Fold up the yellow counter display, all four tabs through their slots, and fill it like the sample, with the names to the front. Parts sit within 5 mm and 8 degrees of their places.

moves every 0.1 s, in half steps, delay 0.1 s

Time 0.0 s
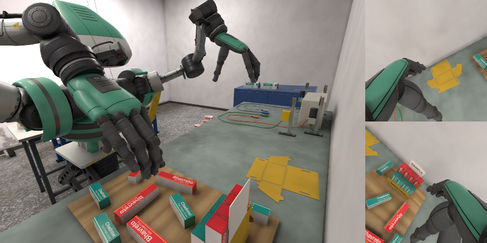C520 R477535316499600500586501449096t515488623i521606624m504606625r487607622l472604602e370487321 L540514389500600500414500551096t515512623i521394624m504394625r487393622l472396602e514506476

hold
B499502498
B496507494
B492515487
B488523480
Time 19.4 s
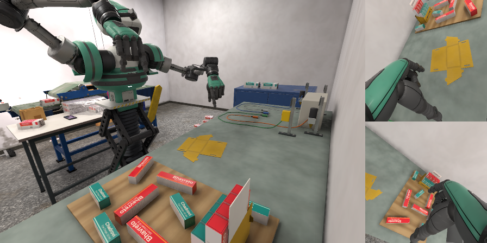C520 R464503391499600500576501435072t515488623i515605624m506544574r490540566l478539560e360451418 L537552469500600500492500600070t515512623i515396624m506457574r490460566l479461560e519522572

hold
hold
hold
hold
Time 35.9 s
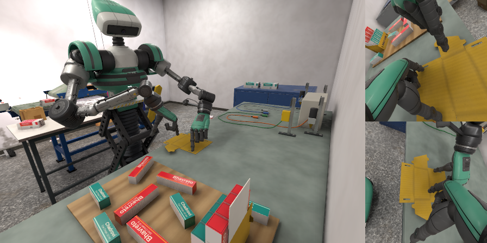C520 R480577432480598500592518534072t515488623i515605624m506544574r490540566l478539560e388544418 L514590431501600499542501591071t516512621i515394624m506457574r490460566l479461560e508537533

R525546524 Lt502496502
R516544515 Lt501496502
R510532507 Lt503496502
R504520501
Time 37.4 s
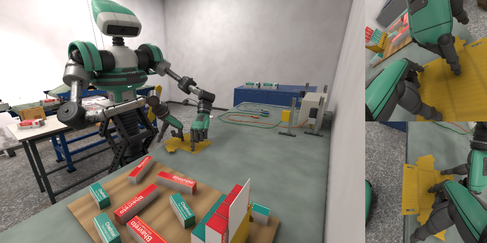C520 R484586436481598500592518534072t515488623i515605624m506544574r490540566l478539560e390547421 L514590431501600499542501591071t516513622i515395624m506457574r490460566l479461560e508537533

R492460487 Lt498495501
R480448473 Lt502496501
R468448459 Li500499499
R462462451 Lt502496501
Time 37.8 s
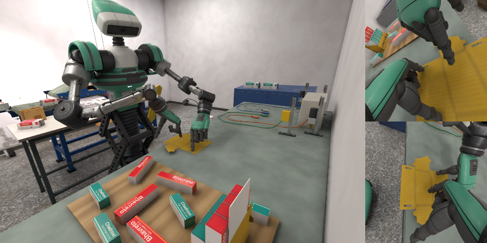C520 R480577431481598500592518534072t515488623i515605624m506544574r490540566l478539560e387544418 L514590431501600499542501591071t516512621i515395624m506457574r490460566l479461560e508537533

R460480450 Lt503496501
R465490456
R472492464 Lt501496502i500499499
R484498478 Lt503496502i500498499
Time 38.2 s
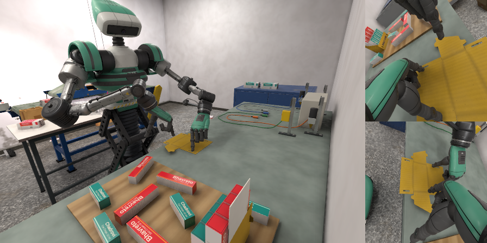C520 R472573422481598500592518534072t515488623i515605624m506544574r490540566l478539560e380541415 L514590431501600499542501591071t516512621i515395624m506457574r490460566l479461560e508537533

R496500489 Lt502496501
R502502497 Lt501496501i500497498
Lt500496501
Lt498496501i500496498
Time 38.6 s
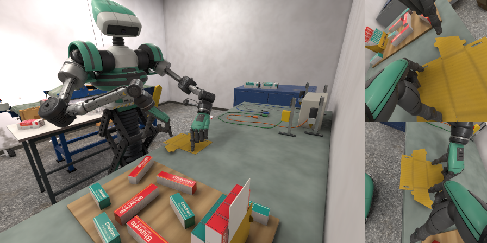C520 R471573421481598500592518534072t515488623i515605624m506544574r490540566l478539560e379541414 L514590431501600499542501591071t516512621i515394624m506457574r490460566l479461560e508537533

Lt503496502i500496498
Lt501496502i500496498
R504502498 Li500496498
Lt502496501
Li500495498
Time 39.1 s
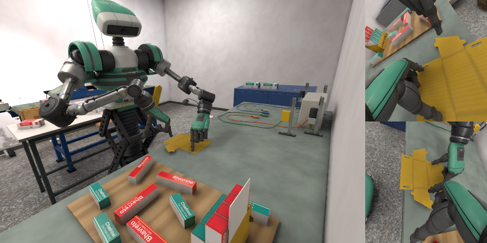C520 R471573421481598500592518534072t515488623i515605624m506544574r490540566l478539560e379541414 L514590431501600499541500591071t516512622i515394623m506457574r490460566l479461560e508537533

R502502497 Lt498496500i500495497
Lt502497501
R494504491 Lt502497501
R483510480
R471524466 Lt503497501
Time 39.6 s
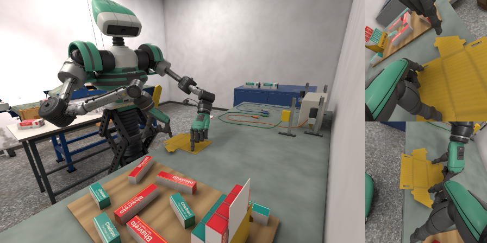C520 R470574420481598500592518534072t515488623i515605624m506544574r490540566l478539560e377540414 L514590431501600499542500591071t516512622i515393623m506457574r490460566l479461560e508537533

R462544457501500498500
R466558462 Lt500497501i500495497
R479558474 Lt502497501
R492546487 Lt498496501
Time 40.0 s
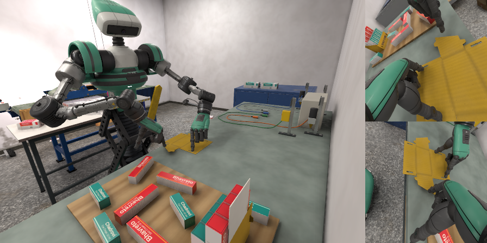C520 R463584413482598501592517534072t515488623i515605624m506544574r490540566l478539560e370541415 L514590431501600499542500591072t516512622i515393623m506457574r490460566l479461560e508537533

R498532496 Lt503497501
R501518498 Lt502497501
Lt503497501
hold
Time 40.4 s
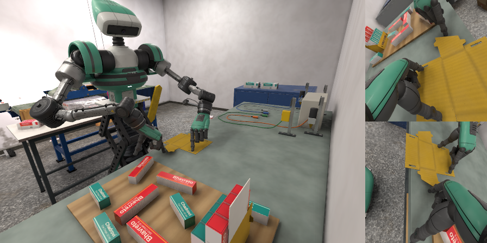C520 R463588412482598501592517534072t515488623i515605624m506544574r490540566l478539560e369541416 L514590432501600499542500591071t516511622i515393623m506457574r490460566l479461560e508537533

Lt501497501
Lt503497501
R501502498i500501500 Lt502497501
R501498498 L500522503503500500500t501497501
R501496498 Lt502497501i501494497
hold
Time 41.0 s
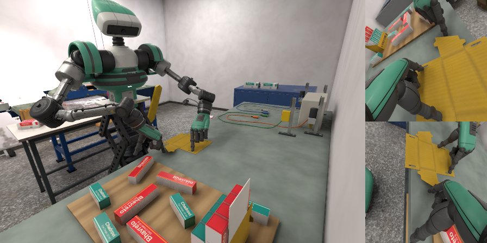C520 R463587412482598501592517534072t515488623i515605624m506544574r490540566l478539560e369541416 L514590432501600499542500591072t516511622i515393623m506457574r490460566l479461560e508537533

Li501495497
hold
Lt501497501
R506502499
R510504500
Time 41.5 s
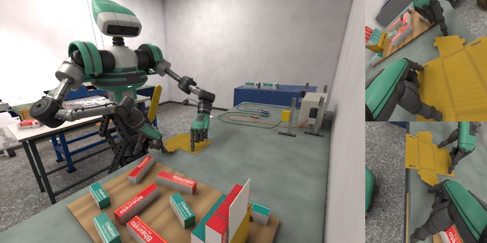C520 R463587413481598500592517534071t515488623i515605624m506544574r490540566l478539560e370541416 L514590432501600499542500591071t516511622i515392623m506457574r490460566l479461560e508537533

R512506501502498501500 Lt498497501
R512504501
R512504501 L499520502504500501500t501497501
R509506502 Lt502497501
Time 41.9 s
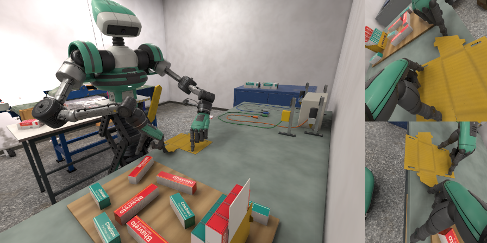C520 R465587413481598501592517535071t515488623i515603625m506544574r490540566l478539560e372542416 L514590432501600500542500591071t515511622i515392623m506457574r490460566l479461560e508537533

R507506500i500504499 L500520500503500500500t503497501
R507506500
R507504500i500506498 Lt501497501
R506502499i500507497 Lt503497501
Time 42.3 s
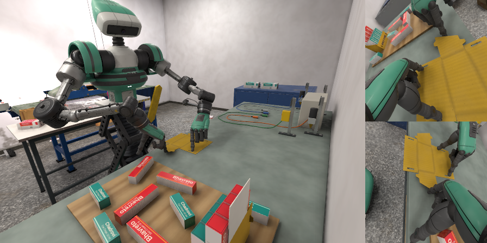C520 R466587414482598501592517535070t515488623i515601625m506544574r490540566l478539560e373542416 L514590432501600500542500591071t516511622i515392623m506457574r490460566l479461560e508537533

R506498499i500509497 Lt502497501
R507492500 Lt499497501i501495497
R509484502i500509496 Lt498497501i500495497
R509476504i500511496 Lt502497501i500495497
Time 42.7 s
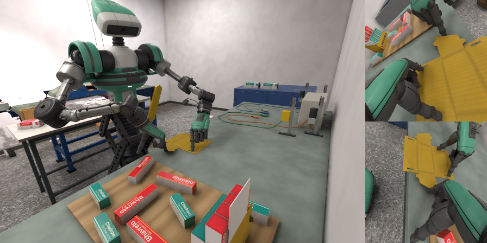C520 R466586414481598501592518535070t515488623i515602625m506544574r490540566l478539560e373542416 L514590431501600500542500591071t516511622i515393623m506457574r490460566l479461560e508537533

R514470508 Li501495497
R516466512i500508496 Lt502497501i501495498
R518462519 Lt503497501
R522464527i500502499 Lt502497501
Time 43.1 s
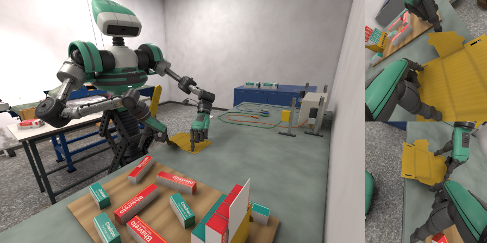C520 R469579417481598501592517535074t515488623i515609622m506544574r490540566l478539560e376541415 L514590432501600500542500591072t516511622i515392623m506457574r490460566l479461560e508537533

R528472536i500498501 Lt498497501i500496498
R535480544i500497501 Lt502497501i500497498
R540494550
R544508551 Lt501497501
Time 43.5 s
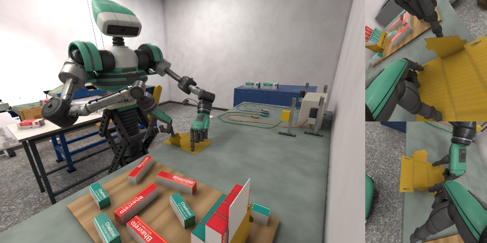C520 R475574426481598501592517535072t515488623i515606624m506544574r490540566l478539560e383542416 L514590431501600500542500591071t516511622i515393623m506457574r490460566l479461560e508537533

R544522545 Lt498497501
R537534538 Lt503497501
R528544529 Lt502497501
R518548519 Lt503497501
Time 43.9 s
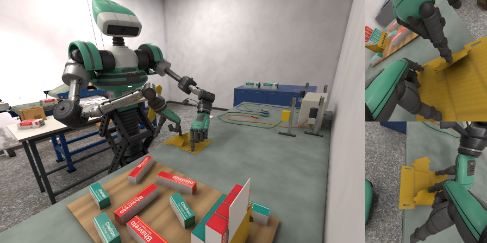C520 R483580434481598501592518535072t515488623i515606623m506544574r490540566l478539560e390546419 L514590431501600499542500591071t516511622i515393623m506457574r490460566l479461560e508537533

R513540510 Lt501497501
R505528504 Lt498497501
R503514500 Lt503497501
Ri500501500 Lt503497501i501496498
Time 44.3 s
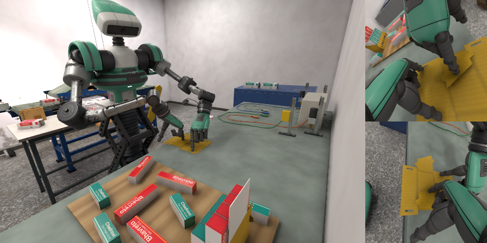C520 R484585436482598501592516535071t515488623i515605624m506544574r490540566l478539560e390547421 L514590431501600499542500591071t516511622i515393623m506457574r490460566l479461560e508537533

Lt501497501i501496498
Lt502497501
Ri501502499 Lt501497501
Lt503497501
Lt502497501
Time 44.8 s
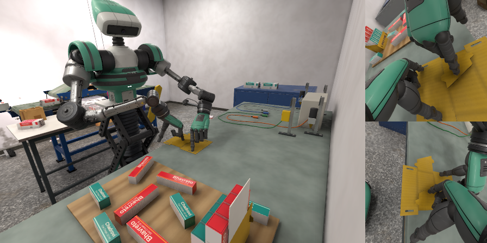C520 R484586436483598501592516535071t515488623i515604624m506544574r490540566l478539560e390547421 L514590431501600499542500591071t516511622i515393623m506457574r490460566l479461560e508537533

R501508498i501504499
Lt501497501i501495497
Ri500505498 Lt500497501
R498498496 Lt498496501
R494478491i500505498 Lt503497501
R486456479 Lt502497501
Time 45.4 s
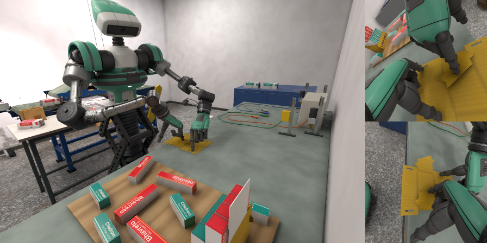C520 R484585436482598501592516535071t515488623i515605624m506544574r490540566l478539560e390547420 L514590431501600499541500591071t516511622i515393623m506457574r490460566l479461560e508537533

R472446464i500502499 L500520503t499497501
R463452452i501500500 Lt502497501
R461470448i500499500
R463486452i500502499 Lt502497501
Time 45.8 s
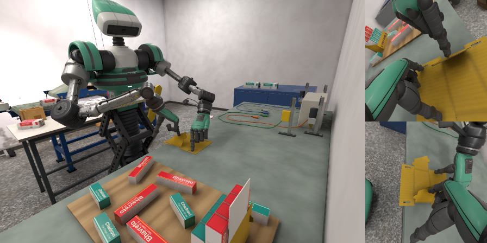C520 R478575428482598501592517535071t515488623i516603624m506544574r490540566l478539560e384543416 L514590432501600500541500591071t516511622i515392623m506457574r490460566l479461560e508537533

R467492458 Lt498497501
R478496469 Lt502497501
R490498483
Lt501497501
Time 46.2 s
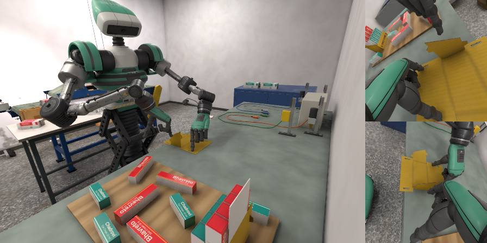C520 R472573421481598501592517535070t515488623i515602625m506544574r490540566l478539560e379541415 L514590432501600500541500591071t516511622i515392623m506457574r490460566l479461560e508537533

hold
R503502500 Lt498497501
L499516502t502497501
L500506500
L500498500
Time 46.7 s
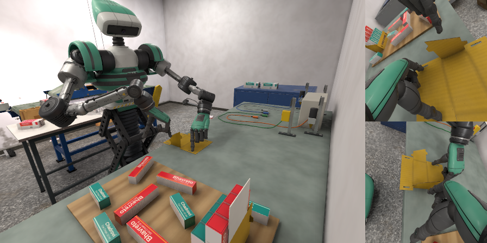C520 R472573421481598501592517535070t515488623i515602625m506544574r490540566l478539560e379541415 L514590432501600500541500591071t516511622i515392623m506457574r490460566l479461560e508537533

L501494498t501498501
R508500493 L500488500t500498501i500496498
R519500484 L497480500t499501501
R539500472 L500472513502498501500t496503500i499500500
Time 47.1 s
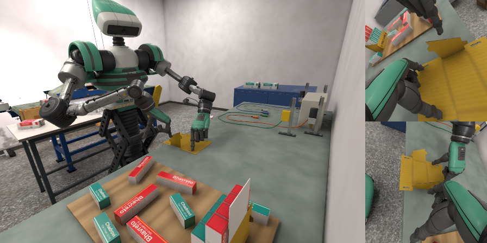C520 R473573420481598501592517535070t515488623i515602625m506544574r490540566l478539560e381541414 L514588431501600501542499591069t517508623i516392623m506457574r490460566l479461560e509536533

R561502458498500499500 L509468534t498503500i499502501
R585508457499494494500 L516472562504494501500t500503500
R608514463500488490500 L519478587509490502500t501501500
R614524491501482486500 L520486603512488501500t500501500e524488591
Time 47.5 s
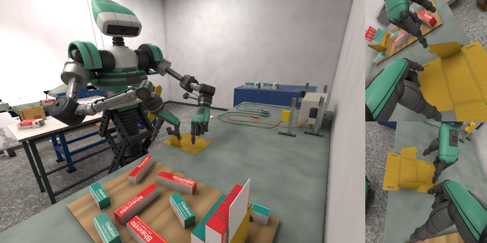C520 R487575412483599501591515538070t515488623i515602625m506544574r490540566l478539560e397539415 L516583440501600503539497592071t515512623i515394623m506457574r490460566l479461560e513536544

R608536529500478480500 L520492613513486502500
R590546560500476477500 L519498614513486502500
R565546576500478480500 L519502614512486504500
R544542575499484484500 L517508608512486504500
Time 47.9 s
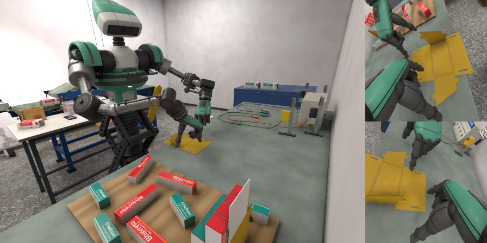C520 R508582418495600501586504551070t515488623i515602625m506544574r490540566l478539560e411540423 L520581463500599511530490595072t515512623i515394624m506457574r490460566l479461560e515532564

R526536565500492490500 L515514599513486502500
R515530544499496494500 L513520580512488501500
R507526520 L510526557509490502500
R502520504 L505528534
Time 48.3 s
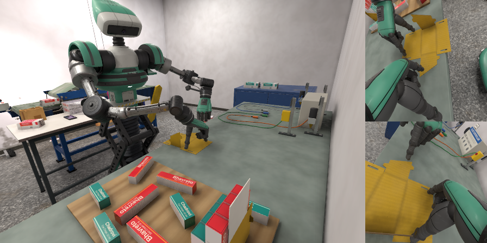C520 R513589430501600500582499557070t515488623i515602625m506544574r490540566l478539560e413543427 L523584482497598518521483596072t515512623i515394624m506457574r490460566l479461560e514529578

L502524514
Ri500505498 L502516501
Ri500506498
Rt500502501i500507498
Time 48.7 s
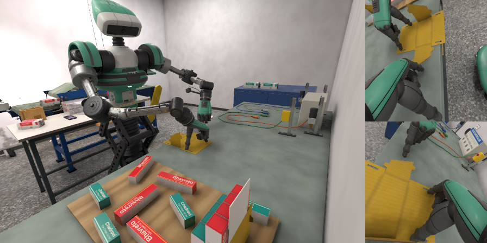C520 R513590430501600500582499557071t515487623i515602625m506544574r490540566l478539560e413543427 L523587485496598519520482596072t515512623i515394624m506457574r490460566l479461560e514529579

Ri500507497
R498510499502500501500i500505498
hold
Rt501503501
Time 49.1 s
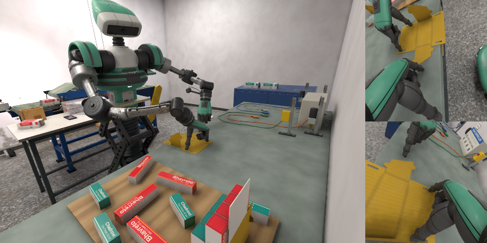C520 R513590430501600500582500557075t514486622i515609622m506544574r490540566l478539560e414543427 L524588485496598518520483596072t515512623i515394624m506457574r490460566l479461560e513529579

Ri500498501
Ri500497501
R500510497t501504501i500496501 L502504501
R500514497500500500500i500496501 L502500501
R500518497499500502500 L501496498
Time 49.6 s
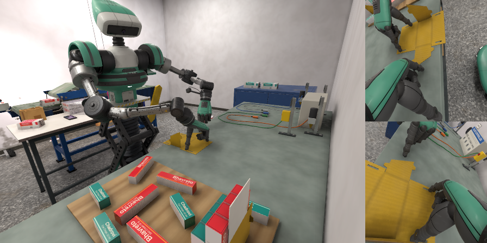C520 R514590430500600499582500557075t515486622i515608623m506544574r490540566l478539560e414543427 L524587485496598519520483596072t515512623i515394623m506457574r490460566l479461560e514529580

Rt501505502i500496502 Li500501500
R497516498500500503500t501506502 L501498498
Ri500495502
Rt501506502
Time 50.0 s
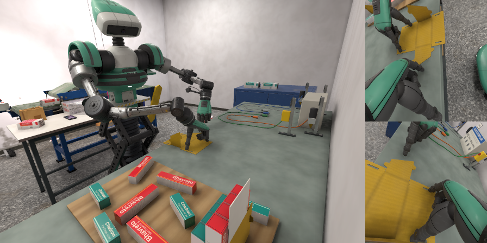C520 R514590430500600499582501557074t515486622i515607623m506544574r490540566l478539560e414543427 L524587485496598519520482596071t515512623i515395623m506457574r490460566l479461560e514529579

Rt501506502i500494502
Rt501507502
L502502497
Ri500494502
Rt501508502i500493502
hold
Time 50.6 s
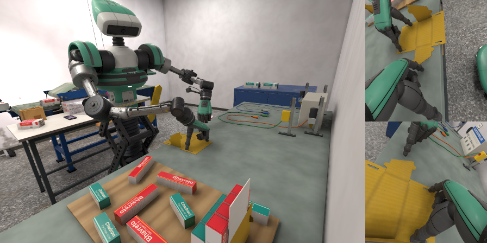C520 R514590430500600499582500557074t515486622i515607623m506544574r490540566l478539560e414543427 L524587485496598519520482596071t515512623i515395623m506457574r490460566l479461560e514529579

L503500500
Rt501509502i500492502
Ri500491502
Ri500489503
Rt500507502i500488504
Rt500505501i500485504
R497518498i500484505 L499500494500498500500
R497520498 L495500486500496500500
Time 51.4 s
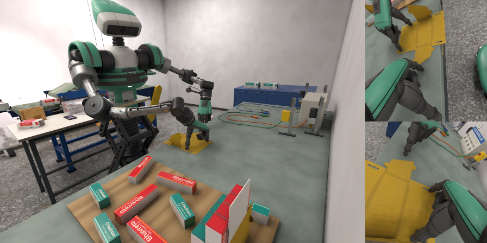C520 R514590430500600499582500557073t515487622i515606623m506544574r490540566l478539560e414543428 L524587485496598519520482596071t515512623i515395623m506457574r490460566l479461560e514529579

Ri501485504 L494502481500496500500
L498506483
R496522495 L500506487
Ri501488503 L500504490
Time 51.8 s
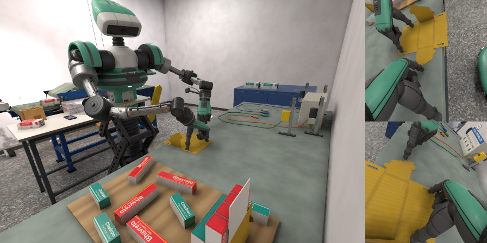C520 R514590431501600500582500557072t515487622i515604624m506544574r490540566l478539560e414543428 L523587482496598519517482597071t515512623i515395624m506457574r490460566l479461560e514530577

L500504490i500499500
L502506491
Ri501487503 L500506493i500498499
L500506493i500497499
